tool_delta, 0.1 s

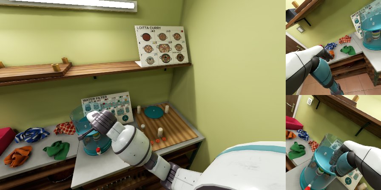R -291 504 449, -19 95 24, -58 -31 75, 0, tips 21 48 152, 33 67 153, 9 68 154. L -589 477 133, 0 100 0, 55 0 -84, 119, tips 21 13 152, 30 -130 154, 6 -130 154. Base. Head -33 31. Camera 762, 0 52 86, 100 0 0

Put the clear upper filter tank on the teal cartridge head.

R500497509499500501500t504524490i499493498m498486493 L500501499 B500500500
